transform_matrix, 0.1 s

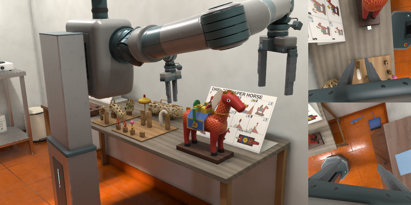R 383 -577 1173, 0 0 -100, -29 -96 0, 128. L 592 247 929, 1 -6 -100, -99 -14 0, 36. Base. Camera -555 -1248 1427, 54 80 -26, 82 -57 -4
right matrix: 0.956 -0.294 0.002 0.383 -0.294 -0.956 0.002 -0.577 0.001 -0.002 -1.000 1.173; gripper: 0.128
left matrix: 0.138 -0.990 0.006 0.592 -0.988 -0.138 -0.063 0.247 0.064 0.003 -0.998 0.929; gripper: 0.036
base: 0.000 0.000 0.000

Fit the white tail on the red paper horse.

right matrix: 0.956 -0.294 0.002 0.383 -0.294 -0.956 0.000 -0.577 0.002 0.000 -1.000 1.173
left matrix: 0.138 -0.990 0.009 0.597 -0.988 -0.138 -0.069 0.305 0.069 0.000 -0.998 0.900; gripper: 0.040
